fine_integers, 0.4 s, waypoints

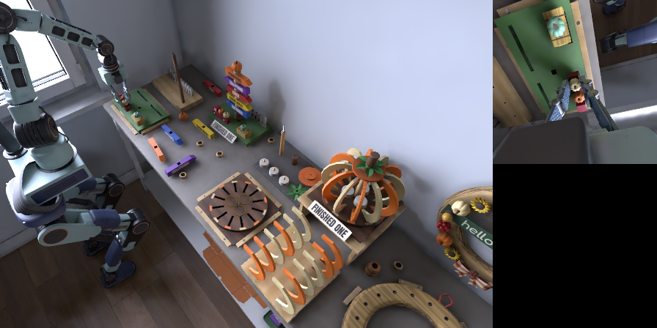R 389 168 73, 0 0 -100, -100 0 0, 27. Base. Camera 90 -1091 1053, 39 49 -78, 77 -64 -1
38871,16751,7283,-22184,22189,38,2652,0,0,0

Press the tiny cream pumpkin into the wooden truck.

38807,16667,7183,-22187,22194,12,3771,-4,18,0
